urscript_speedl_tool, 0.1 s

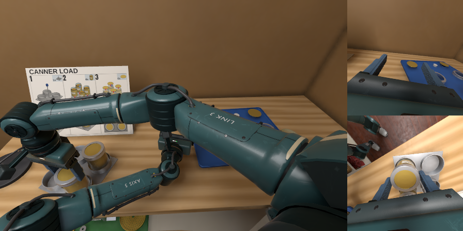R -310 433 248, 0 100 -1, -98 1 21, 72. L 27 431 451, 23 0 97, 97 1 -23, 94. Base. Head -27 40. Camera 544, 0 65 76, 100 0 0

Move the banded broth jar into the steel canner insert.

speedl(in_tool([0.000, 0.002, 0.047, 0.00, 0.00, 0.00]), a=5) # right
rq_move(111) # right
speedl(in_tool([0.000, 0.000, 0.000, 0.00, 0.00, 0.00]), a=5) # left
rq_move(38) # left
set_base([0.000, 0.000, 0.00])
set_head([0.00, 0.00])
